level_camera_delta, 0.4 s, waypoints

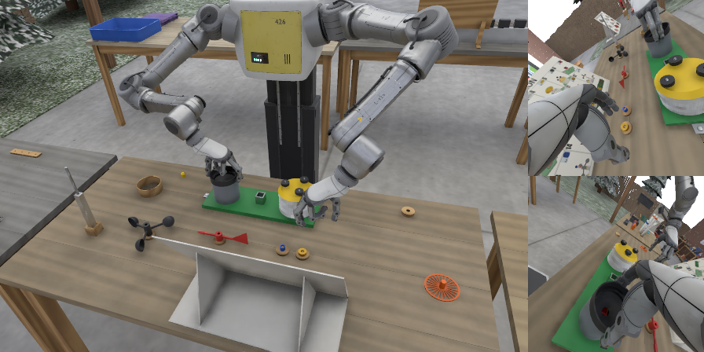R -184 737 1025, 5 100 3, 93 -3 -37, 94, tips 9 -6 133, 25 106 137, 7 103 136, -11 47 60. L 101 725 778, 0 100 1, 99 0 12, 72, tips 12 -8 134, 25 -96 135, 7 -96 135, -11 -43 71. Base. Camera 847, -4 59 81, 100 7 0

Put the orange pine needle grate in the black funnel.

R500493499500500500509t499495499i501505499m500509500r500499506 L590517453499470500469t503484500i500517500m500517500r500500500 B500500500
